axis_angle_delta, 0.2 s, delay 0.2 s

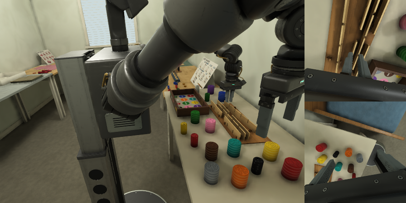R 420 -360 342, 0 0 -100, -90 -43 0, 110. L 641 238 122, -1 0 -100, -100 -1 1, 14. Base. Camera 110 -680 571, 6 91 -41, 99 -10 -7

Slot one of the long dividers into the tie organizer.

right position: 0.0 0.0 0.0
left position: 5.2 -3.0 -3.6; rotation: 0.05 -1.00 -0.02 0.5
base: 0.0 0.0 0.0
